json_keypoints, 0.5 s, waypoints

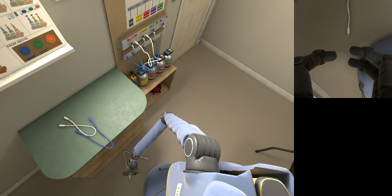R 432 -104 286, 11 28 -95, -91 -36 -21, 26, tips 0 -26 159, 15 23 160, -15 23 160. Base. Camera 344 -83 1950, 3 -48 -88, -99 -14 5
{"arm": {"points": [418.5, -137.4, 400.8, 452.7, -95.9, 291.1, 410.8, -112.7, 281.4], "thumb": [0.0, -25.5, 158.8], "index": [15.2, 23.2, 159.9], "middle": [-15.2, 23.1, 160.3]}, "base": [0.0, 0.0, 0.000]}

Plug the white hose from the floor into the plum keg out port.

{"arm": {"points": [444.8, -55.6, 221.0, 465.2, -46.3, 100.9, 423.4, -66.3, 101.1], "index": [15.2, 23.4, 160.6], "middle": [-15.2, 23.3, 160.4]}, "base": [0.0, -0.1, 0.000]}
